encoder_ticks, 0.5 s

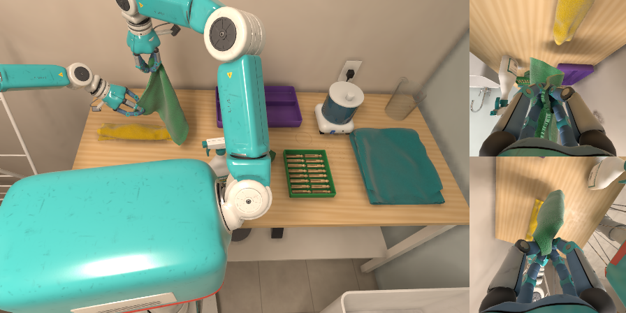R joints 138 33 -120 75 -33 77 81, 475 -71 402, 5 0 -100, -82 57 -4, 5, tips 0 -10 123, 9 0 124, 0 8 122, -8 0 123. L joints 102 40 -107 87 -25 32 71, 492 -11 214, -1 -69 -72, 72 50 -49, 1, tips 0 6 124, 8 0 124, 0 -9 126, -8 0 126. Torso joints 557. Base. Camera -244 -152 992, 54 -15 -83, -18 -98 7
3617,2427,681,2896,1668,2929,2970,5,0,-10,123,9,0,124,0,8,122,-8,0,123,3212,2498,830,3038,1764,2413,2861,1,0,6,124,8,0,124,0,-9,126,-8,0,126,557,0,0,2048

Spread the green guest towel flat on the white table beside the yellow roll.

3577,2432,740,2893,1618,2942,2761,0,0,16,103,-28,0,90,0,-24,92,28,0,90,3302,2522,754,3037,1731,2509,2905,0,0,-24,101,-28,0,89,0,34,86,34,0,85,557,0,0,2048
